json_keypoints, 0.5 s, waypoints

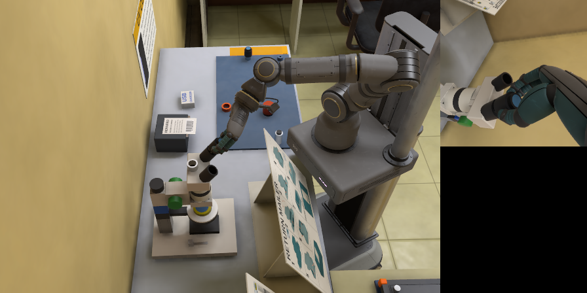R 485 35 363, 54 -25 -81, 61 78 17, 25, tips 13 20 104, 18 57 105, 4 58 105. Base. Camera 792 702 1225, -27 -59 -76, -89 45 -3
{"arm": {"points": [420.4, 65.1, 459.3, 471.4, 18.0, 358.9, 498.7, 53.0, 366.4], "thumb": [12.6, 19.9, 104.3], "index": [18.1, 57.2, 105.1], "middle": [3.8, 57.8, 104.9]}, "base": [0.0, 0.0, 0.000]}

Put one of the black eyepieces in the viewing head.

{"arm": {"points": [423.3, 63.3, 453.2, 480.6, 24.0, 354.5, 495.6, 43.3, 358.6], "thumb": [13.1, 29.4, 102.3], "index": [17.6, 51.2, 103.5], "middle": [3.7, 53.7, 103.4]}, "base": [0.0, 0.1, 0.000]}
